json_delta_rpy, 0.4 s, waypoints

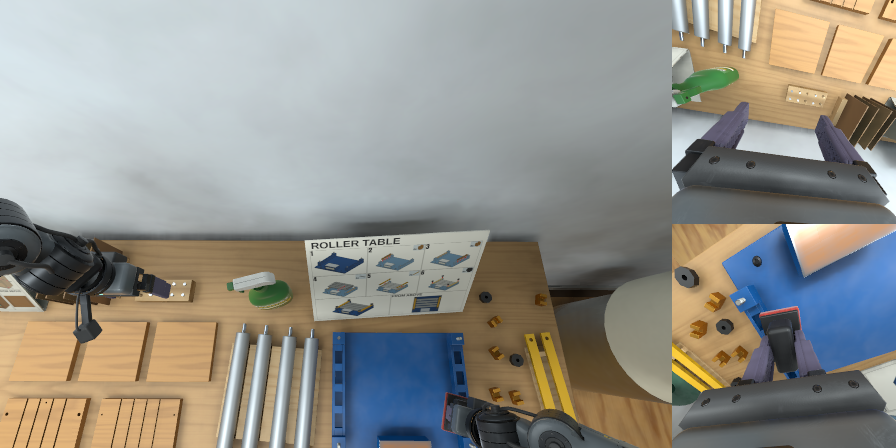R 83 -279 115, 0 0 -100, 25 97 0, 32. L 329 390 312, 0 0 -100, 0 100 0, 94. Base. Head 0 69. Camera 216 0 963, 36 0 -93, 0 -100 0

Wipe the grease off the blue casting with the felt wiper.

{"right": {"position": {"x": -70.0, "y": 55.9, "z": 7.3}, "rotation": {"roll": 0.4, "pitch": -0.3, "yaw": 12.8}, "grip": 0.16}, "left": {"position": {"x": 0.0, "y": 0.1, "z": 0.0}}}
